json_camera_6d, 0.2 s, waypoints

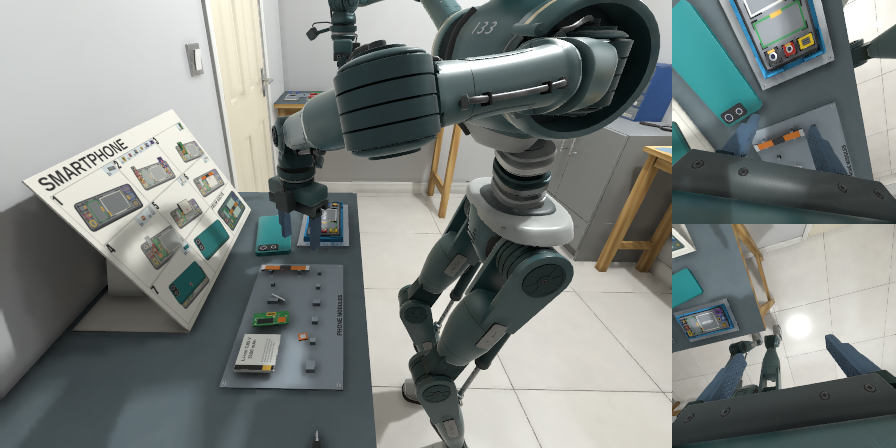R 18 -378 943, 0 86 50, 3 -50 86, 110. L -72 26 684, 0 86 51, 80 31 -51, 66. Base. Camera 1280, 0 -86 -50
{"right": {"position": [0.018, -0.378, 0.943], "rotation": [-0.999, -0.019, 0.026, 0.032, -0.503, 0.864], "gripper": 0.110}, "left": {"position": [-0.072, 0.026, 0.684], "rotation": [0.600, -0.409, 0.688, 0.800, 0.309, -0.514], "gripper": 0.066}, "base": [0.000, 0.000, 0.000]}

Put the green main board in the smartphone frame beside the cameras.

{"right": {"position": [0.018, -0.378, 0.943], "rotation": [-0.999, -0.019, 0.026, 0.032, -0.504, 0.863], "gripper": 0.110}, "left": {"position": [-0.082, 0.054, 0.635], "rotation": [0.388, -0.465, 0.796, 0.922, 0.198, -0.334], "gripper": 0.066}, "base": [0.000, 0.000, 0.000]}
